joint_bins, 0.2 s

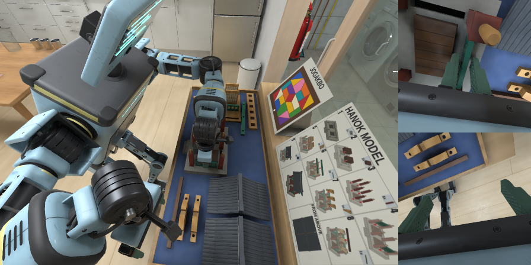R joints 147 73 -91 119 109 -107 49, 402 -363 1030, 0 0 -100, -1 -100 0, 110. L joints 122 3 -93 88 90 -87 94, 468 -63 865, 2 0 -100, 15 -99 0, 19. Torso joints 352. Base. Camera 549 -438 1506, -18 62 -76, 96 27 -1

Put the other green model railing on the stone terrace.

128 128 128 128 128 128 128 255 129 128 129 128 129 127 128 44 128 128 128 128
